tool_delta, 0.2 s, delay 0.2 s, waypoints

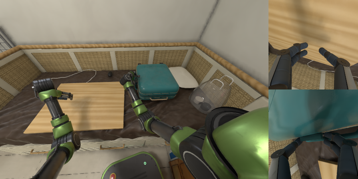R 16 595 721, 36 78 52, -8 58 -81, 58, tips 0 -38 145, 12 38 146, -12 36 146. L -524 560 442, 18 90 40, -97 22 -8, 30, tips 0 24 145, 12 -23 146, -12 -23 146. Base. Head -18 46. Camera 701, 0 72 69, 100 0 0

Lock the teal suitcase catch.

R500500500500500499449t500528492i500474495m500478496 L500500500500500500501t500501500i500500500m500500500 B500500500 E502500
